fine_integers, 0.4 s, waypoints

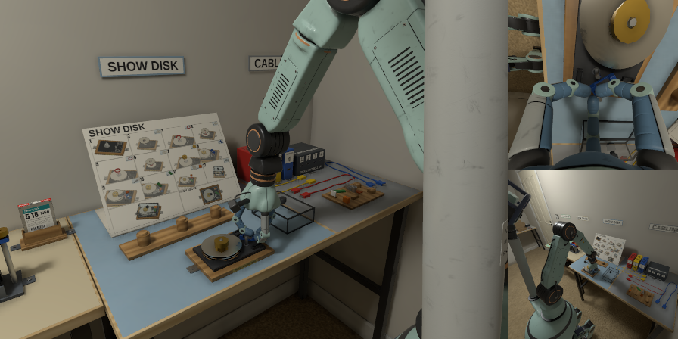R 402 44 33, 8 7 -99, 95 -31 5, 9, tips 0 -12 133, 11 6 133, -11 6 133. Base. Camera -146 457 464, 75 -56 -35, -60 -80 0
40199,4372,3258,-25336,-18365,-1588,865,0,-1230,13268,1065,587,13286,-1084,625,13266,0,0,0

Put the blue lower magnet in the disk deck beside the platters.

40198,4373,3272,-25337,-18363,-1590,1402,0,-1539,13277,1268,684,13304,-1281,723,13274,3,-3,-1
